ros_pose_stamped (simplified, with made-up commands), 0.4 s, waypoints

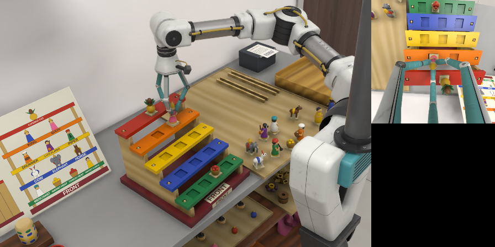R 628 -67 252, 1 4 -100, 44 90 4, 11, tips 0 -12 199, 11 6 198, -10 6 198. Base. Camera -304 687 1028, 62 -54 -57, -70 -71 -9
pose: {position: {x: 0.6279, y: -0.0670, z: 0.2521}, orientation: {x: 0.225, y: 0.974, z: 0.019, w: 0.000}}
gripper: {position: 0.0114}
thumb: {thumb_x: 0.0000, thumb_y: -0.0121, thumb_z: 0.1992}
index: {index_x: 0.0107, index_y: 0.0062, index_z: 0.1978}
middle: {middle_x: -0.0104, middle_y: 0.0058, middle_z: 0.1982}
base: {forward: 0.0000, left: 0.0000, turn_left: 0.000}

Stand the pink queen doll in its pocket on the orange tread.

pose: {position: {x: 0.6276, y: -0.0668, z: 0.2635}, orientation: {x: 0.225, y: 0.974, z: 0.019, w: 0.000}}
gripper: {position: 0.0000}
thumb: {thumb_x: 0.0000, thumb_y: -0.0064, thumb_z: 0.1973}
index: {index_x: 0.0055, index_y: 0.0003, index_z: 0.1957}
middle: {middle_x: -0.0049, middle_y: 0.0030, middle_z: 0.1964}
base: {forward: 0.0000, left: -0.0001, turn_left: 0.000}
